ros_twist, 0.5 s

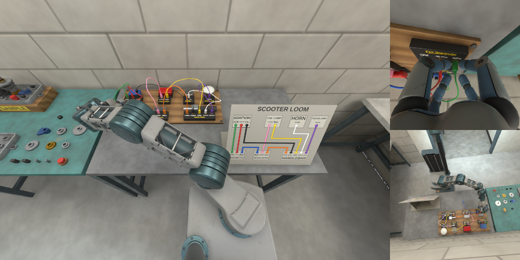R 540 610 919, 64 16 -75, 34 82 47, 32, tips 0 -25 157, 25 0 158, 0 26 157, -26 0 157. Base. Head 2 56. Camera 11 166 1535, 55 2 -83, 3 -100 0

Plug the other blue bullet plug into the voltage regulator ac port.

twist: {linear: {x: -0.071, y: -0.018, z: 0.087}, angular: {x: 0.00, y: 0.00, z: 0.00}}
gripper: {position: 0.032}
thumb: {thumb_x: 0.000, thumb_y: 0.000, thumb_z: 0.000}
index: {index_x: 0.000, index_y: 0.000, index_z: 0.000}
middle: {middle_x: 0.000, middle_y: 0.000, middle_z: 0.000}
ring: {ring_x: 0.000, ring_y: 0.000, ring_z: 0.000}
cmd_vel: {linear: {x: 0.000, y: 0.000}, angular: {z: 0.000}}
head: {pan: 0.00, tilt: 0.00}
